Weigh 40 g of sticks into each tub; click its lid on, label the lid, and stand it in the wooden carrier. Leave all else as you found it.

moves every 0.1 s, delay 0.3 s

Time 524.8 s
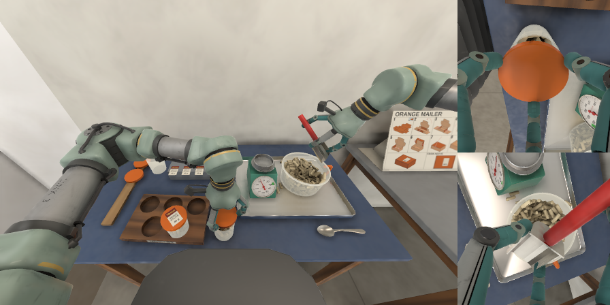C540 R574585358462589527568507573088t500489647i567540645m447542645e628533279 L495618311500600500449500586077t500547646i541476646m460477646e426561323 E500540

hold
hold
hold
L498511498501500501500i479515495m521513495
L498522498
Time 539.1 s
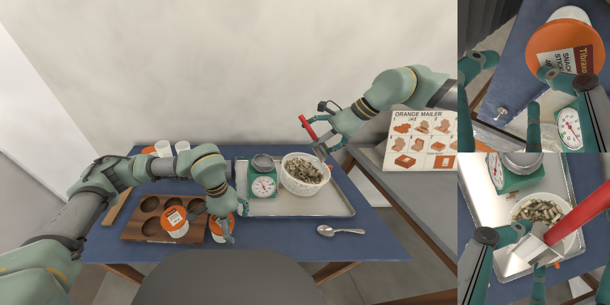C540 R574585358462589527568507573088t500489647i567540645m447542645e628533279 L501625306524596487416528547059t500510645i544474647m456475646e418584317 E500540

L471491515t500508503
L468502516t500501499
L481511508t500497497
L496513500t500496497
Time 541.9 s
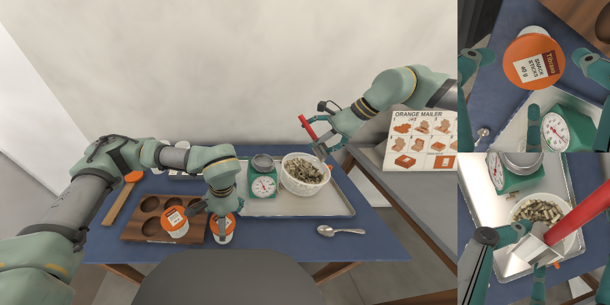C540 R574585358462589527568507573088t500489647i567540645m447542645e628533279 L495623309500600500413500549096t500556646i549472647m451472647e426570322 E500540

hold
hold
Lt500490500i493504500m507504500
Lt500487500i490506500m510506500
Lt500488500i490506500m510506500
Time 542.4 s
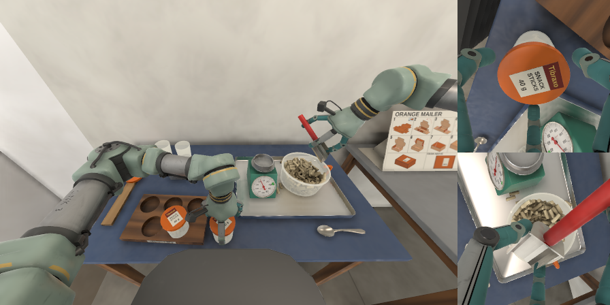C540 R574585358462589527568507573088t500489647i567540645m447542645e628533279 L494629309500600499413500549096t500556646i549472647m451472647e425574321 E500540

Lt500495500i491505500m509505500
Li495502499m504502499
Lt500493499i490506498m510505498
Lt500489498i486508497m514508497
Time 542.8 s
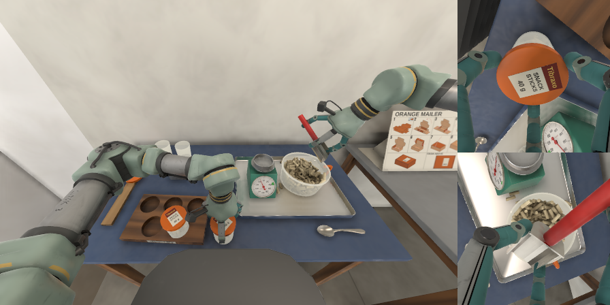C540 R574585358462589527568507573088t500489647i567540645m447542645e628533279 L494629309500600499413500549080t500547647i542476647m458476647e425574321 E500540

hold
L499490499
L499475499
L495456499
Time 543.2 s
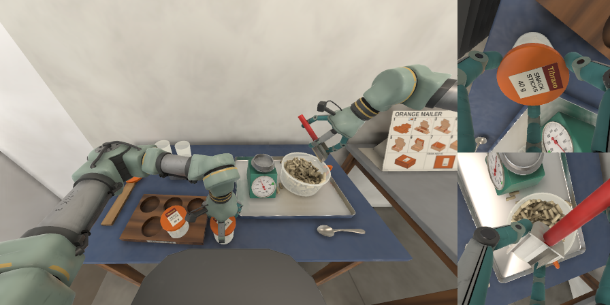C540 R574585358462589527568507573088t500489647i567540645m447542645e628533279 L494629309500600500413500549079t500546647i542477647m459476646e425574321 E500540

L487442499
L473438501500499500500
L457444503500497500500
L443454503500495500500
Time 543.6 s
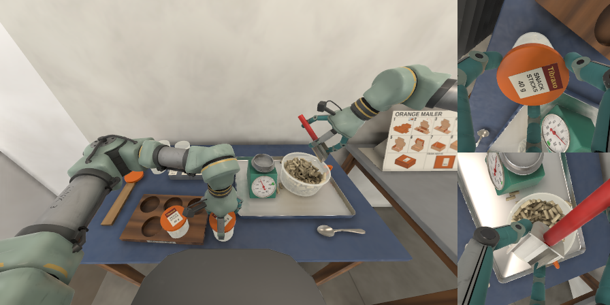C540 R574585358462589527568507573088t500489647i567540645m447542645e628533279 L494620309500600500413500549078t500546646i542477646m459476646e425570322 E500540

L435461504500495500500
L432465504500495500500
L432466504499495500500
L432467504499495501500
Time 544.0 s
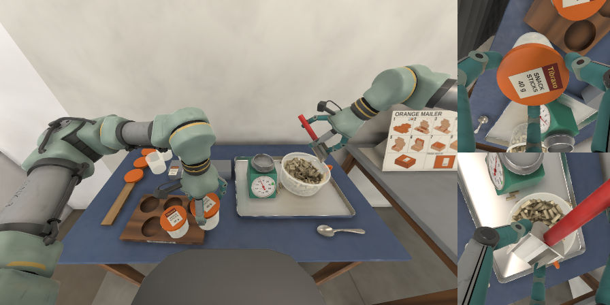C540 R574585358462589527568507573088t500489647i567540645m447542645e628533279 L479602310500600500411500546078t500546646i541477646m459476646e413556319 E500540

L432466504500495501500
L431471504500494501500
L431478505500493500500
L439496504500494500500
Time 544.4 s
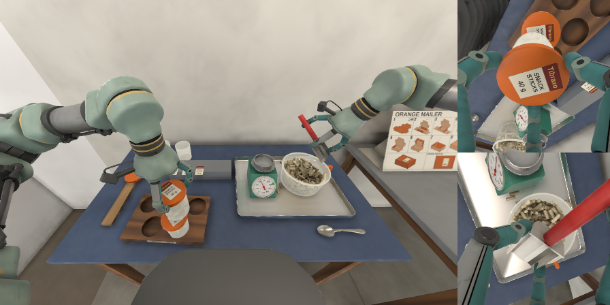C540 R574585358462589527568507573088t500489647i567540645m447542645e628533279 L457590312501600499409501540078t500546646i541477646m459476646e391549306 E500540

L455518502
L474538501
L489549500
L497552500
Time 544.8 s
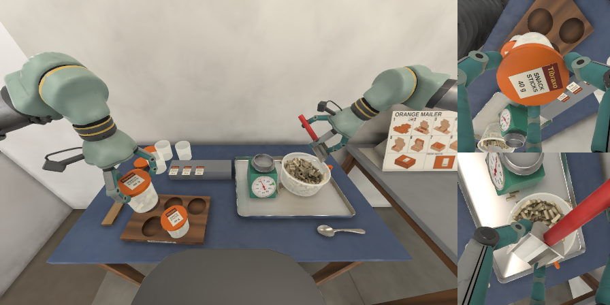C540 R574585358462589527568507573088t500489647i567540645m447542645e628533279 L434585314501600499406501534078t500546646i541477646m459476646e374544288 E500540

L500553499
L501550498
L500544498
L500532498
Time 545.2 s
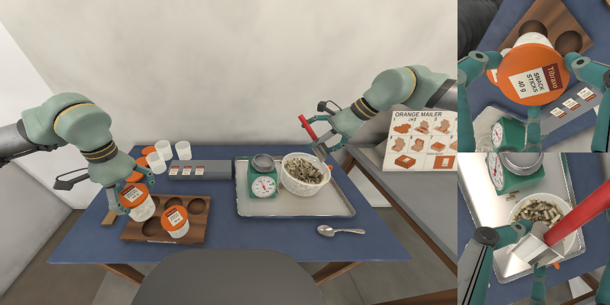C540 R574585359462589527568507573088t500489647i567540645m447542645e628533279 L430601315500600499406501533078t500546646i541477646m459476646e369553282 E500540

L500517499
hold
hold
hold
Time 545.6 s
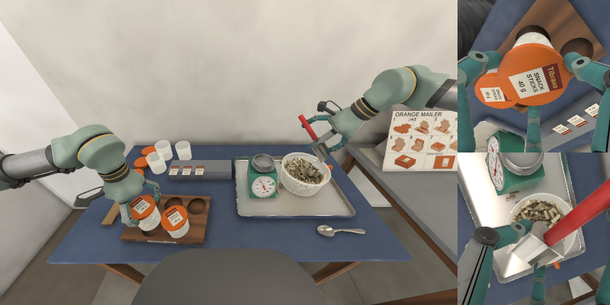C540 R574585358462589527568507573088t500489647i567540645m447542645e628533279 L430616314500600499406501533078t500546646i541477646m459476646e368561282 E500540

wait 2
L499503498500500501500
L499508497500500502500
L499512497
L500513497
L500513498
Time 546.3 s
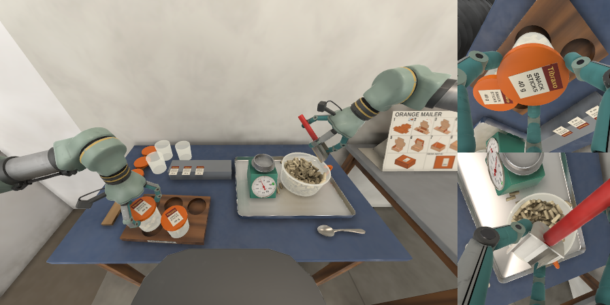C540 R574585358462589527568507573088t500489647i567540645m447542645e628533279 L430617314500600500406500533078t500546646i541477646m459476646e368562282 E500540

L500515498
L500516499
L500516499
L500511499
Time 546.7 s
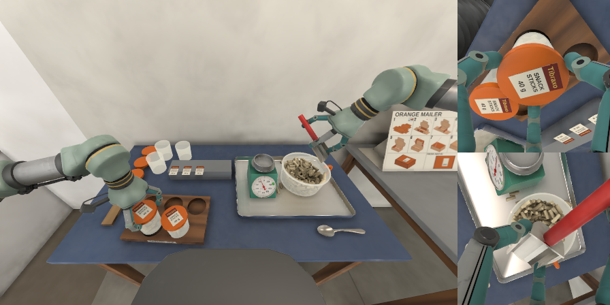C540 R574585358462589527568507573088t500489647i567540645m447542645e628533279 L430621314499600499406499533078t500546646i541477646m459476646e368565282 E500540

L500505499
hold
hold
Lt500495499i493504499m507504499
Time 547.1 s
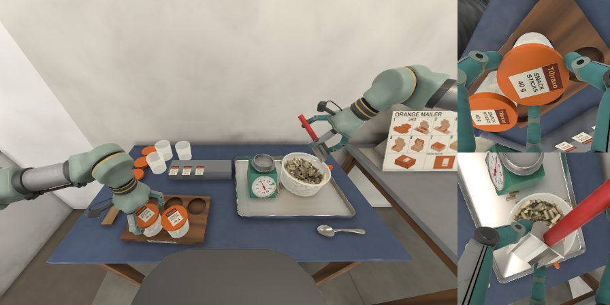C540 R574585358462589527568507573088t500489647i567540645m447542645e628533279 L430627314499600499406499533078t500546646i541477646m459476646e368567282 E500540

Lt500499500i500500501m501500500
Lt500502500i501499500m499499500
Lt500503500i502499500m498499500
Lt500504500i503498500m497498500
Lt500508500i507496500m493496500
Li506496500m494497500
Li503498500
hold
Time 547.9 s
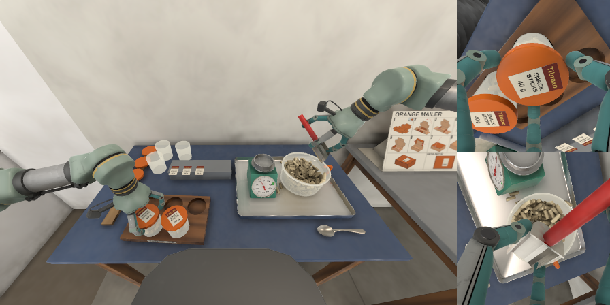C540 R574585359462589527568507573088t500489647i567540645m447542645e628533279 L430627314499600499406499533084t500549646i544475647m457475646e368568282 E500540

hold
L500491500
L499477501
L496468512501501500500
L490469531503504500500
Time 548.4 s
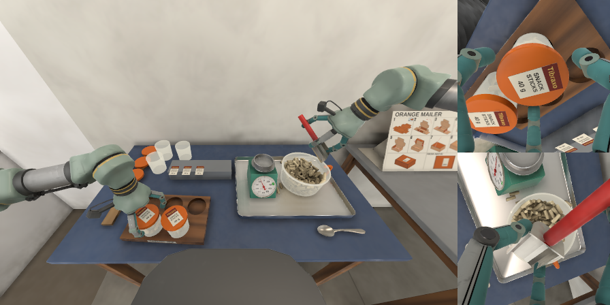C540 R574585358462589527568507573088t500489647i567540645m447542645e628533279 L430627314499600499406499533097t500556646i549472647m451472646e368568282 E500540

L485478550505507500500
L482489561507509500500
L480497565508509500500
L480501565508509500500
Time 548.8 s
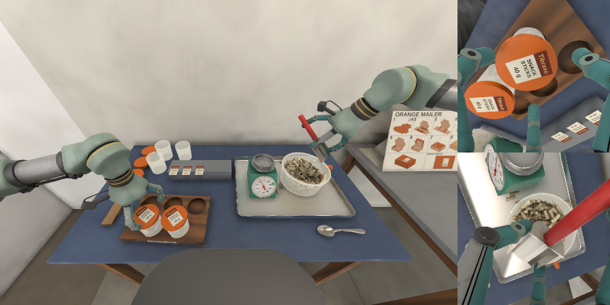C540 R574585359462589527568507573088t500489647i567540645m447542645e628533279 L429619318499600501406499535097t500556646i549472647m451472646e368564283 E500540

L479501565508509500500
L480501565508509500500
L479501565508508500500
L480502565509508500500
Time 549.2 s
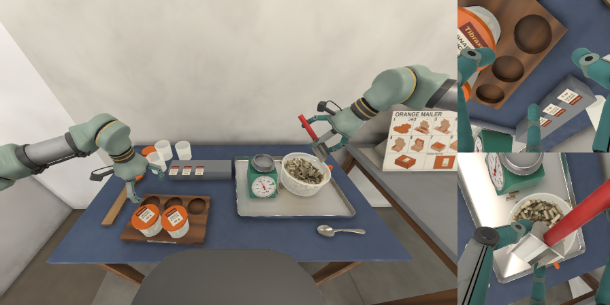C540 R574585358462589527568507573088t500489647i567540645m447542645e628533279 L422617339500600508410496544097t500556646i549472647m451472646e371562286 E500540

L480502566509509500500
L480502566509509500500
L481502561508508500500
L483501553507507500500
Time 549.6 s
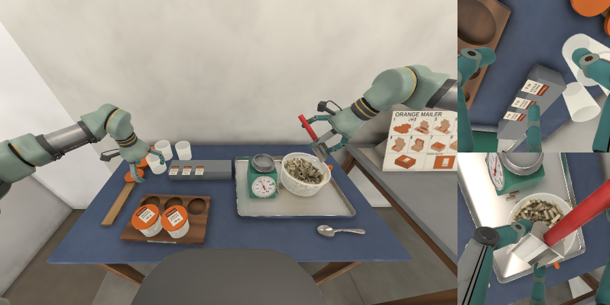C540 R574585358462589527568507573088t500489647i567540645m447542645e628533279 L415618362501599516415492552097t500556646i549472647m451472646e376562293 E500540

L488501539505505500500
hold
L498499507502501501500
hold
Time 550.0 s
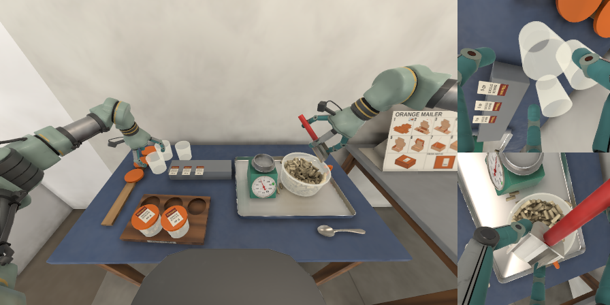C540 R574585358462589527568507573088t500489647i567540645m447542645e628533279 L409619383504597524421488560097t500556646i549472647m451472646e385564301 E500540

hold
L500499499
L502509498500500499500
L504526497
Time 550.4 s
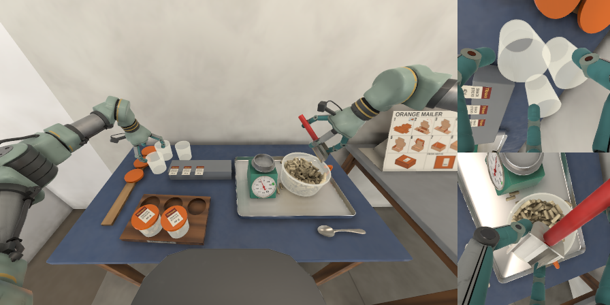C540 R574585358462589527568507573088t500489647i567540645m447542645e628533279 L407619389504596527422486561097t500556646i549472647m451472646e388564304 E500540

L505539496
L503544496
L502535498
L500520498
